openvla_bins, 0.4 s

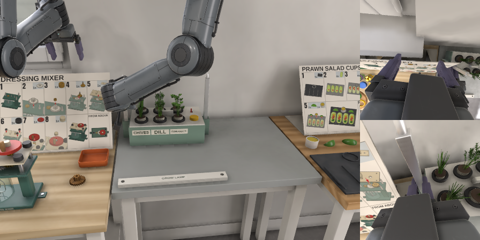R -220 -58 1172, -8 4 100, 100 -3 8, 15. L -431 -246 1121, -1 69 72, 100 1 1, 94. Base. Camera 617, 1 -89 -45

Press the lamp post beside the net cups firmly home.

128 128 127 128 128 128 81 128 128 128 128 128 128 255 128 128 128
